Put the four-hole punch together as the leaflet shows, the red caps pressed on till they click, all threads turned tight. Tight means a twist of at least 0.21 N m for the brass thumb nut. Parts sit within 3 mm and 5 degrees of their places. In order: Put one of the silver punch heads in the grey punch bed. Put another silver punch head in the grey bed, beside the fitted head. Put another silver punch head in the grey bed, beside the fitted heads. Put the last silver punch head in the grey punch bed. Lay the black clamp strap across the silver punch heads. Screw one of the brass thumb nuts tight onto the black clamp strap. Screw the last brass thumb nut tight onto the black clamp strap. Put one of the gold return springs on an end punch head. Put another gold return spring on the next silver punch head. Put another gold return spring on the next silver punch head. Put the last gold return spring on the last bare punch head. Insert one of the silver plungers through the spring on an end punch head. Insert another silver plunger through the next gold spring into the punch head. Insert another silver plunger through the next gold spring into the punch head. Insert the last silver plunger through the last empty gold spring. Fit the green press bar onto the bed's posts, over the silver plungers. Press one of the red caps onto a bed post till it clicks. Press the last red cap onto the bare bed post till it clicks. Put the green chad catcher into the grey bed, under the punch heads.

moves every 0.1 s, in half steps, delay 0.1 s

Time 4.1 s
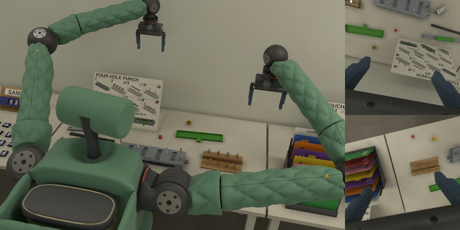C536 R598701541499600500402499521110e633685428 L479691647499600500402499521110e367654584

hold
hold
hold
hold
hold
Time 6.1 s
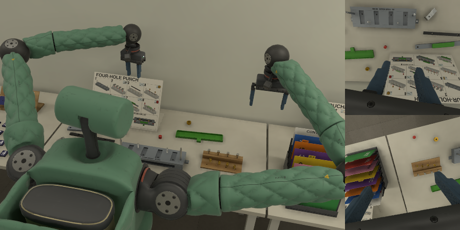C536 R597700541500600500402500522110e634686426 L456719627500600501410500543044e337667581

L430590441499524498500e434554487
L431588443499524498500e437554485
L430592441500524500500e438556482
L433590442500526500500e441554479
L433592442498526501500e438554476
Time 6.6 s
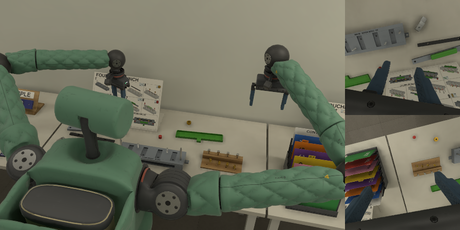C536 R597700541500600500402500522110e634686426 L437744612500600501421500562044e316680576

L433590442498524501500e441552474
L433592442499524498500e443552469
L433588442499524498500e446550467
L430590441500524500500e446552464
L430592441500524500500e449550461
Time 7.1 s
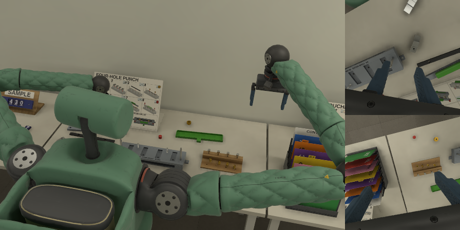C536 R597700541500600500402500522110e634686426 L420770597501600500438500578044e298693567

L434590443500522500500
L434592443500520500500
L435590445500520500500
L439586446500518500500e464538460
L446582454500514500500
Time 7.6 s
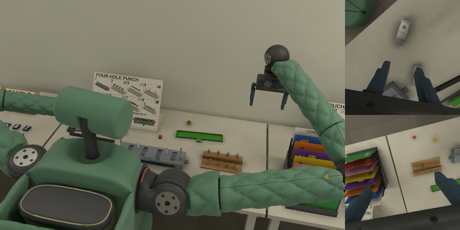C536 R597700541500600500402500522110e634686426 L402795582500600500455500590044e283707554

L463566468500510500500
L479548481
L491526492500502500500
hold
L499498498
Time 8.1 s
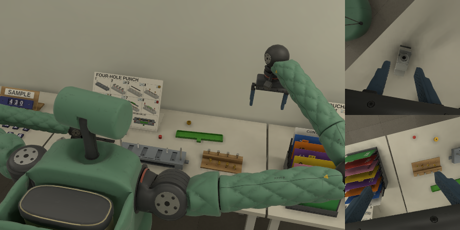C536 R597700541500600500402500522110e634686427 L393811575500600500463500593044e277714548

hold
hold
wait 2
L499496498
hold
hold
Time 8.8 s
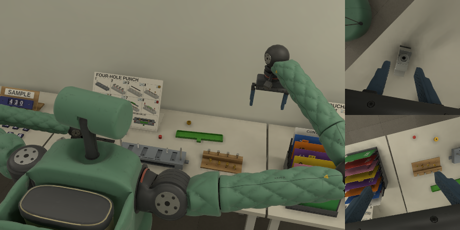C536 R597700541500600500402500522110e634686427 L393811575500600500463500593044e277714548

L499520498
L500542500500498500500
L501548502e521516525
L500542500e519508523
L499522498e512504514
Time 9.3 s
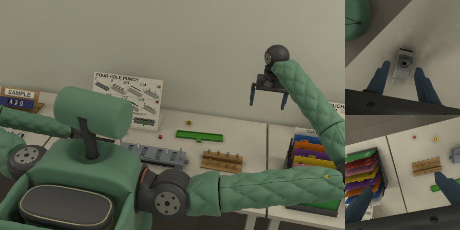C536 R597700541500600500402500522110e634686427 L394820575500600500462500593044e279716550

Le505504506
L497496497500500500500
hold
L499498498500500500460
L500500500500500500460
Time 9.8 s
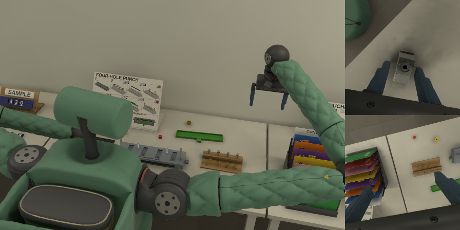C536 R597700540500600500402500522110e634686426 L393821575500600500462500593044e280717551

L498500501500500500460
L497498500500500500471
hold
hold
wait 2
L510482499
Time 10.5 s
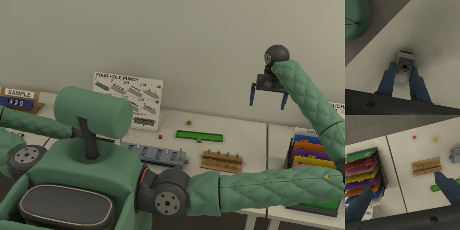C536 R597700541500600500402500522110e634686427 L394822575500600500462500593024e280717551

L528468502500496500500
L560460510500488500500
L588458515500482500500
L611460517500476500500e597490594
L619464518502470499500e611488595
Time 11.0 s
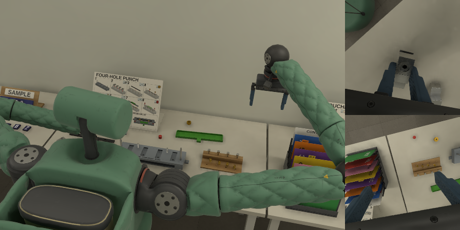C536 R597700541500600500402500522110e634686426 L409813578500600499453500588024e289715561

L625464518502468499500e615488591
L623466519502466499500e615496581
L625466518502464499500e620500574
L625466518499464498500e621500566
Re499490508 L625466521499464498500e624496558
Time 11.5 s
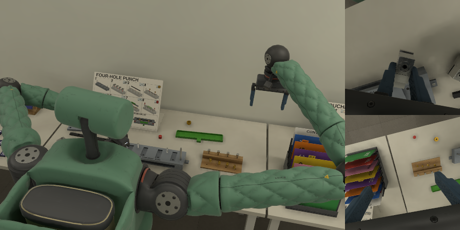C536 R597700541500600500402500522110e634686426 L443805583500600500427500569024e319712583

L623468519502464499500e625496552
L626466520502464499500e629496545
L622472518502466499500e627504537
L623474519502466499500e622508531
L626476522502468499500e626504525
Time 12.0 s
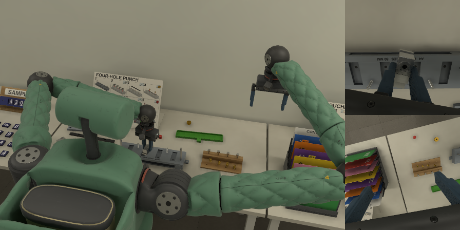C536 R598700541500600500402500522110e634686426 L478798588500600500409500541024e352711596

L615502519502474499500e622518518
L600522513502478499500e611528511
Re499494508 L574540511502486499500e586536506
L548554507e562542503
Re500494506 L518554503e537544500
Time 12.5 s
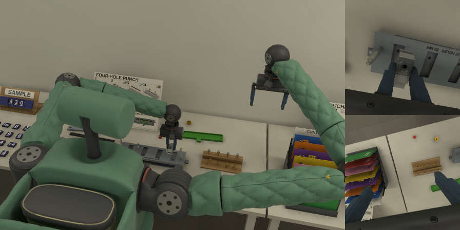C536 R598700541500600500402500522110e634685427 L505803592499600500402500522024e381714599

L504542502e523536499
L497518500e510518499
L496508498500500500500e510516499
Le510510499
hold
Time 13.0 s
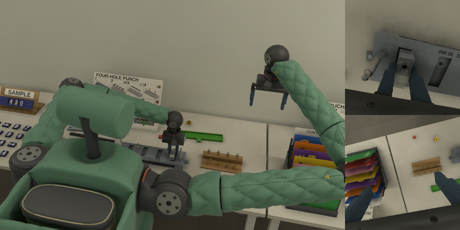C536 R597700541500600500402500522110e634686427 L507811592500600500402500522024e385720599

hold
hold
L496494498
L495494497
hold
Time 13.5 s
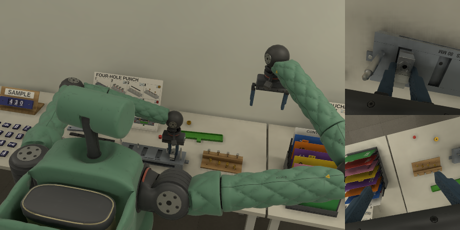C536 R597700541500600500402500522110e634685427 L507811592500600500403500522024e385720599

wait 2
L499496498
L502498499
L503500497
L502502499
L497504500
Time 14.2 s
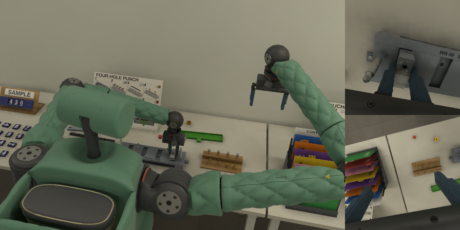C536 R597700541500600500402500522110e634685427 L507811592500600500403500522024e385721599

L496504498
L499504498
L499504498
L497504500
L497504500
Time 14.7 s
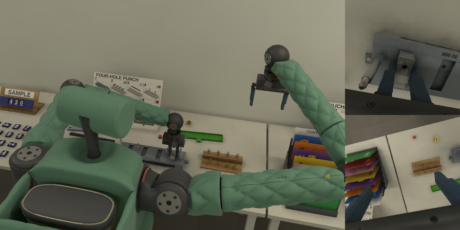C536 R597700541500600500402500522110e634685427 L507814592500600500403500522024e386722599

hold
L499498498
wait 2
L497498500500498500510
L497498500500498500507
hold
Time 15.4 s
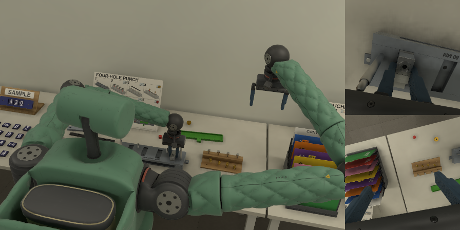C536 R597700541500600500402500522110e634685427 L507815592500600500402500522024e386723599

L497498497
hold
hold
hold
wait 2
L497476500e508490501
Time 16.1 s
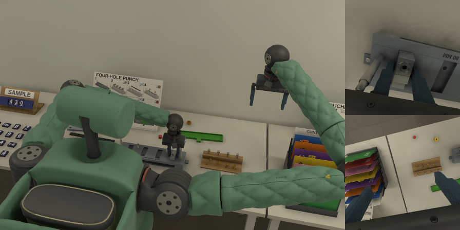C536 R597700541500600500402500522110e634685427 L507815592500600500402500521031e386723599

L494452500502500499513e501474502
L483424501e483462501
L464412501500502500500e470460502
Re500492506 L443414506500506500500e448458497
L418428508498512501500e430464494
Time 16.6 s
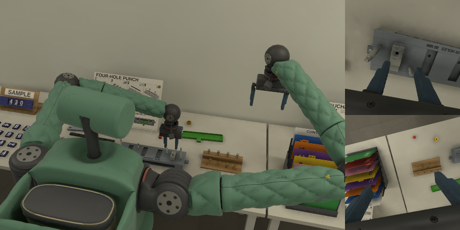C536 R597700541500600500402500522110e634685427 L502799593500600501403500523044e380714599

L397448514498518501500e404474489
L385466515500524500500e396484482
L382484515500528500500e395492478
L379494515498528501500e397502474
L379498515498530501500e395500468
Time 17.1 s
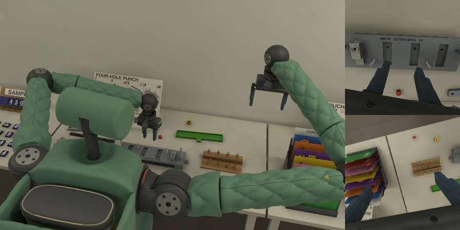C536 R597700541500600500402500522110e634686427 L474789597501600501409500542044e352707595

L377506515500532500500e398506463
L375504516500532500500e399508457
L378502516498530501500e398506453
L379512515498528501500e406512451
L379520515500528500500e411512447
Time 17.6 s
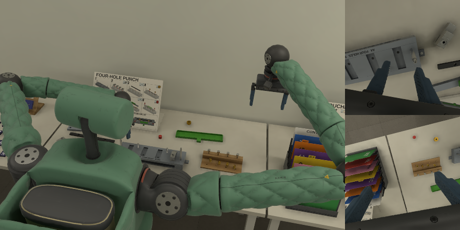C536 R597700541500600500402500522110e634686426 L441790603501600500425501566044e322707584

L387534514500526500500
L394548513501524502500
L421560509501514502500
L444570508500506500500
L471562503e500524500
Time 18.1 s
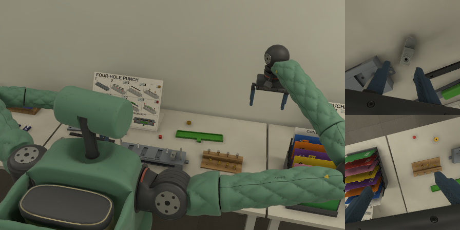C536 R597700540500600500402500522110e634686426 L415803607500600500439500579044e300712570

L490542501
L496520498501500502500
L497506497
hold
hold
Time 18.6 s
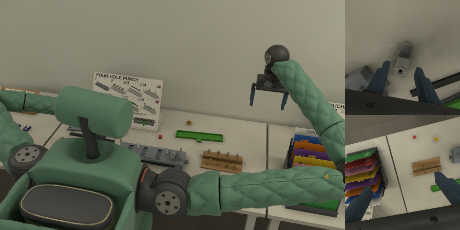C536 R597700541500600500402500522110e634686426 L413812607500600500440500580044e299716569

hold
hold
L500498500
hold
hold
L499496498
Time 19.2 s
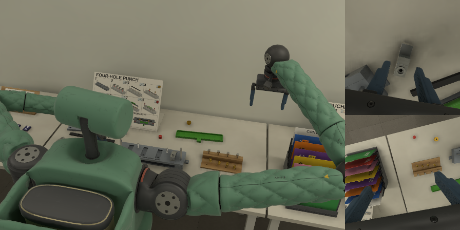C536 R597700541500600500402500522110e634686426 L413812607500600500440500580044e299716570

hold
hold
L497520500500504500500
L498540501500508500500
L498546501
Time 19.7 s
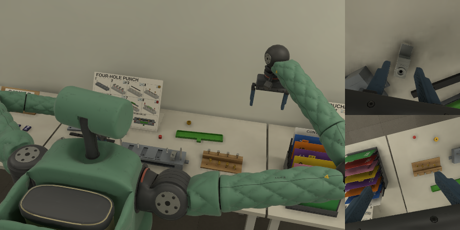C536 R597700540500600500402500522110e634686426 L413814607500600500441500581044e299716570

L499540498
L499522498
hold
L497498497
hold
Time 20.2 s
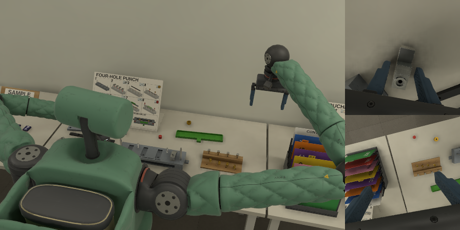C536 R597700541500600500402500522110e634686426 L413821608500600500442500582044e301721571

hold
hold
L497498500500502500460
L497498500500502500460
L499498498500500500460
L499498498500500500462
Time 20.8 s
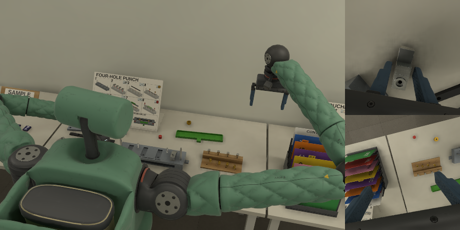C536 R597700541500600500402500522110e634686426 L413822608500600500443500582027e301721571

hold
hold
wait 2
L500474497e504486505
L504450492e503478503
L513438481502510499500e507476505
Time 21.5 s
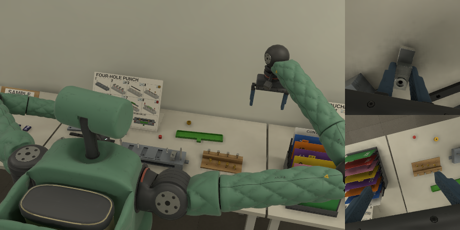C536 R597700541500600500402500522110e634686426 L413818607500600500443500582024e301719571

L526440468499524498500
L540454454500542500500
L553472445500558500500
L567486449500572500500e559496542
L576492463500576500500e574492550
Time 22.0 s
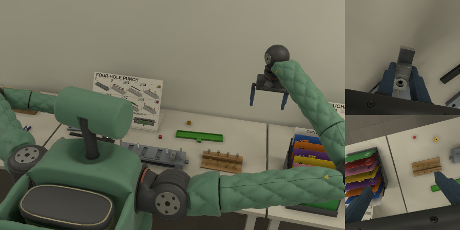C536 R597700540500600500402500522110e634686426 L423807596500600500476500597024e304714573

L580494474500580500500e581490553
L581496484499580498500e586496550
L580496493499582498500e583500546
L578492500500580500500e583498543
L578492505502580499500e585498539
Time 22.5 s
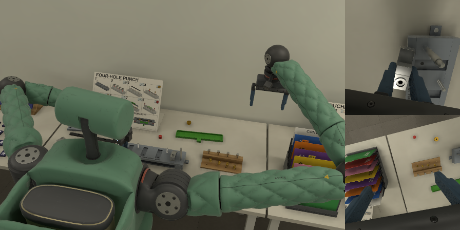C536 R597700541500600500402500522110e634686427 L446807592500600499550501587024e324712585

L577494508502580499500e585498536
L580498508500582500500e592500535
L581494510500578500500e591500531
L586498512499580498500e594506528
L588498512500580497500e599508524
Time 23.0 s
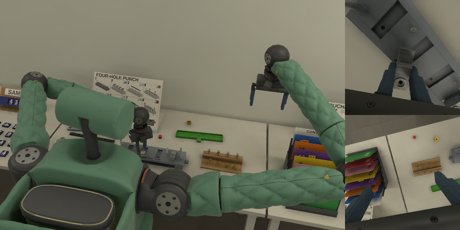C536 R597700541500600500402500522110e634686426 L468807594499600499596501529024e346710594

L584500513502570499500e593506521
L575510508502560499500e589518516
L552510506502538499500e561516511
L524522501500516500500e536522506
L507510502500504497500
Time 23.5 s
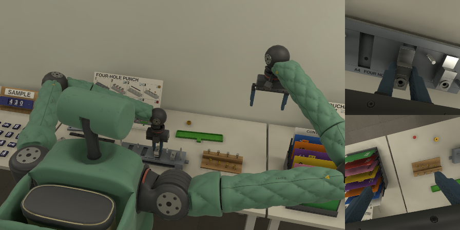C536 R598700541500600500402500522110e634686427 L487810597499600500598501478024e367712598

hold
hold
hold
hold
hold
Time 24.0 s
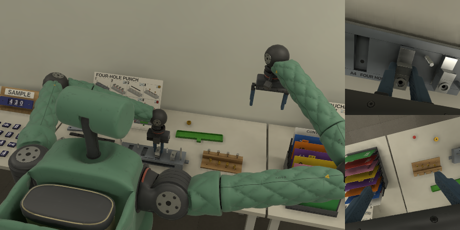C536 R597700541500600500402500522110e634685426 L488811597500600500597500478024e368713598

hold
L497498497
L497500497
L497502497
L499504498
L499504498
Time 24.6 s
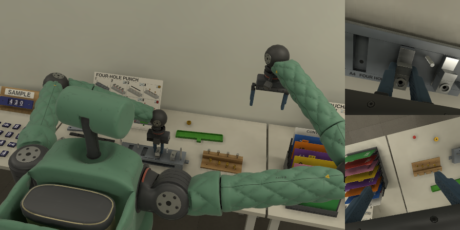C536 R597700541500600500402500522110e634685426 L488812597500600500598500478024e368714598

L499504498
L497502500
L497502500
hold
hold
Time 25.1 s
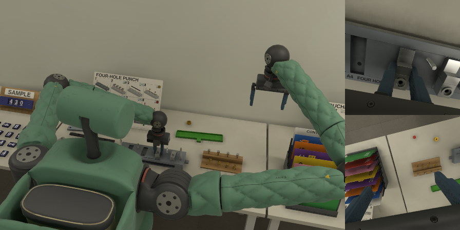C536 R597700541500600500402500522110e634685426 L488815597500600500598500478024e369715599

hold
hold
L499498498500500500510
L499498498500500500507
hold
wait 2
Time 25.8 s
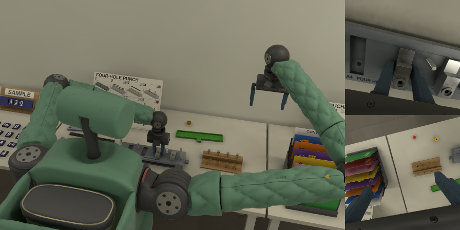C536 R597700541500600500402500522110e634685426 L488815597500600500598500478031e369715599

hold
hold
hold
L497496497
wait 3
L496476498
L493450498500500500513
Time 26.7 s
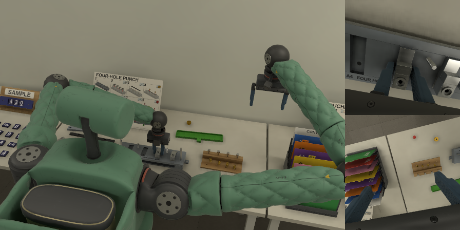C536 R597700541500600500402500522110e634685426 L488814596500600500598500478031e369715599

L485428497e490462498
L469420494
L451432494
L430456494
L405482493e421490480
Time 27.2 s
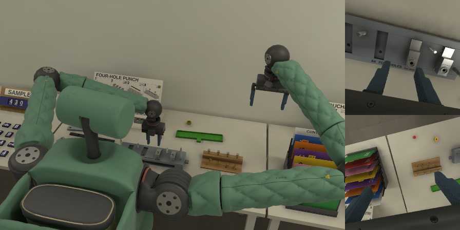C536 R597700540500600500402500522110e634685426 L480797596500600500598500478044e360706597

L387502490498502501500e407498473
L374508490e396504467
L374508490e393506459
L370508489500502500500e392506452
L375510488e395512447
